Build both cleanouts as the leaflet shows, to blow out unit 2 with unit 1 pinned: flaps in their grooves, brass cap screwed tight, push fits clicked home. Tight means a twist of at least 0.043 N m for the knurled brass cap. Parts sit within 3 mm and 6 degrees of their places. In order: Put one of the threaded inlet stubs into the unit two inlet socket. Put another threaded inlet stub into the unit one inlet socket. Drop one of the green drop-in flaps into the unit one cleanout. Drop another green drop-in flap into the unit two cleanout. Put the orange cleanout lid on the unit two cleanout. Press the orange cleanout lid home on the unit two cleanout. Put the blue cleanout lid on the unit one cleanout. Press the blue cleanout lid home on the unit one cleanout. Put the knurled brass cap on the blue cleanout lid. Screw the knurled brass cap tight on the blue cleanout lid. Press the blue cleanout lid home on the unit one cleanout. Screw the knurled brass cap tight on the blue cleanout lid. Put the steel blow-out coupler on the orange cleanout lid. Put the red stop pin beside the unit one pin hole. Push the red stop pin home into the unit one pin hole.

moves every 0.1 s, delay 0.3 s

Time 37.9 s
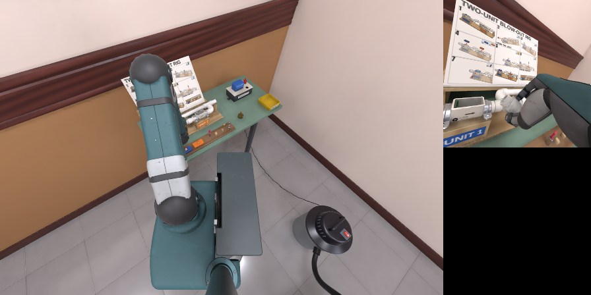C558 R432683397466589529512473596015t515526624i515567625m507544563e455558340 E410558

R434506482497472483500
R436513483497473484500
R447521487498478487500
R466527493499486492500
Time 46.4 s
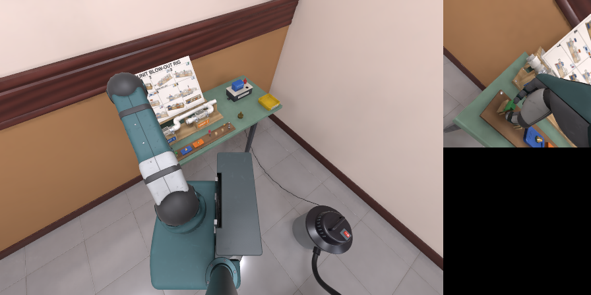C558 R418712365507600506442500582012t515528624i516566626m506544574e434571340 E410558

Rt500504500i501494500
Rt500504500i501494500
Rt500502499i500496498
Rt500507497i501492496m500500498
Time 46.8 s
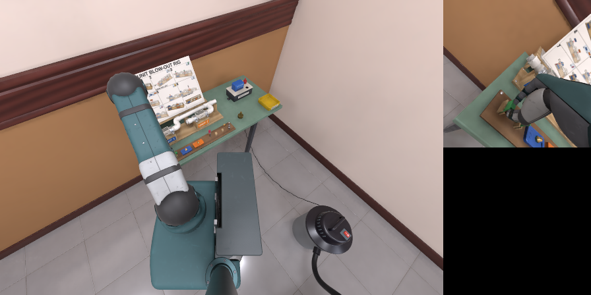C558 R418712365507600506442500582004t515533624i516560626m506544574e434571340 E410558

Rt501512496i502488495m500500497
Rt501514496i502488496m500500497
Rt501511497i501490497m500500497
Rt501506498i501494498m500500497
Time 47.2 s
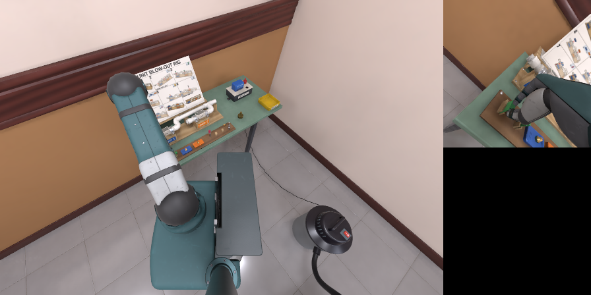C558 R418712365507600506442500582002t515533624i516557625m507544574e434571340 E410558

Rt501504499i501494498m500500497
Rm500500497
Ri501495498m500500497
R500494500t501506498m500500497
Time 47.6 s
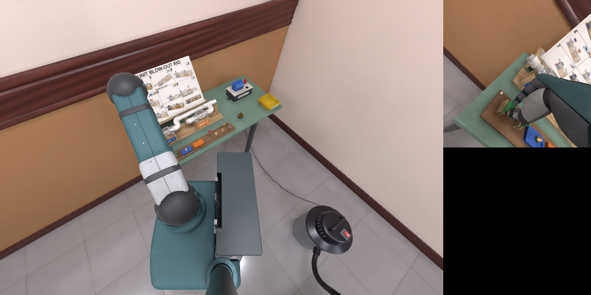C558 R418712365507600506442500582001t515535624i516557626m507544570e434571340 E410558

R500483501
R499469503
R498457507
R496451512
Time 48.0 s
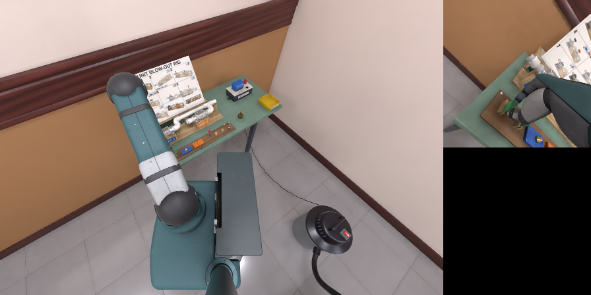C558 R418711365507600506442500582002t515534624i516557625m507544566e434570340 E410558

R494449517500501500500i500494498
R492451524501501500500t500505499
R489456532i501495499
R486468540501501500500
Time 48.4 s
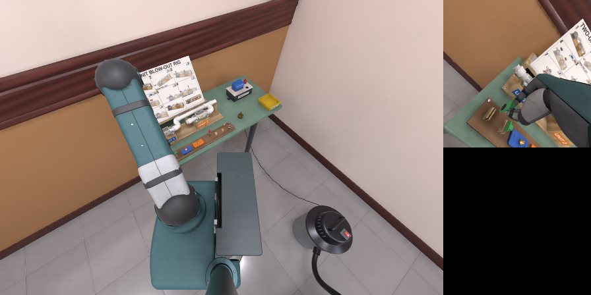C558 R417695368507600506442499582001t516534624i516557625m507544565e439555332 E410558

R484482546
R484496545501501500500
R487505538
R491510526502501501500t501507498i501493498
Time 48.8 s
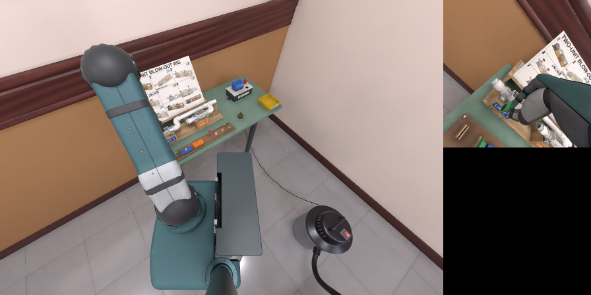C558 R412677381507599507443498582002t515534624i516557626m507544565e445545323 E410558

R495511517t501508498i501492497m500501499
R497509509t501509497i501490496
Rt501505498i501495498
Ri501495499
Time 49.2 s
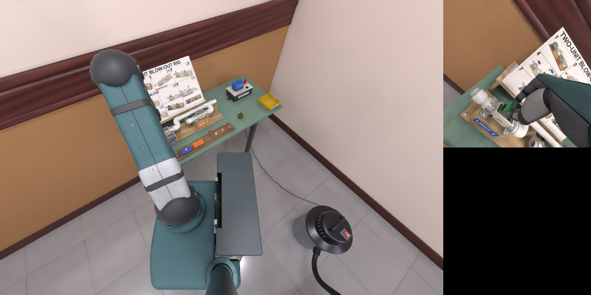C558 R407678396507599508444497583001t515534624i516557626m507544565e443551329 E410558

hold
Rt501505499m500499501
hold
hold
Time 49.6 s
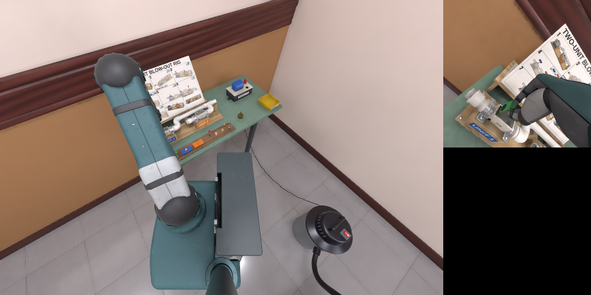C558 R406680399507599509445496583002t515534624i516557625m507545564e442553331 E410558

R501502500
R501503500
R501505500501499500500
R500506500
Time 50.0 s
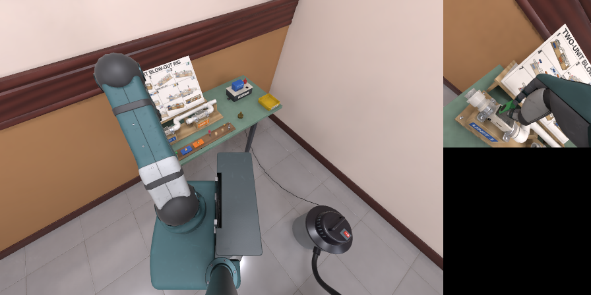C558 R406680399507599509445496583002t516534624i516557626m507544565e442553331 E410558

R499507499
R498507499
R499506499
R500505500
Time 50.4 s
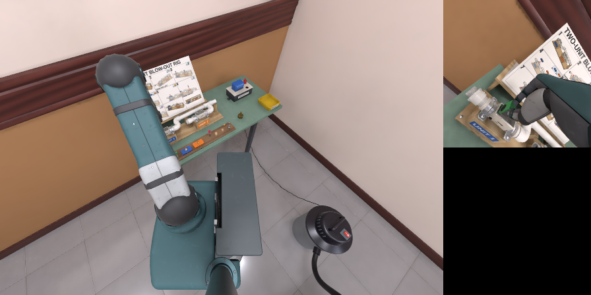C558 R406682399507599510444496583002t516534624i516557626m507544565e442554332 E410558

hold
hold
hold
R500503500
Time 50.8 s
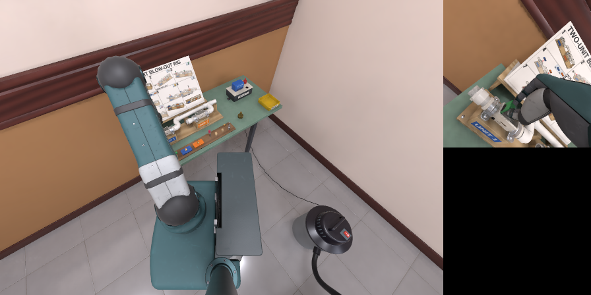C558 R406685398507599510444496583002t516534624i516557626m507544565e441556333 E410558

R500506500
R500507500
R500507500
hold
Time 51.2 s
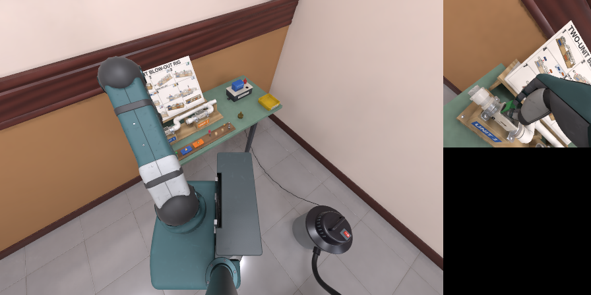C558 R406685398507599510444496583002t516534624i516557626m507544565e441557333 E410558

hold
hold
Rt500504499i500496498
Rt500501500i500499500
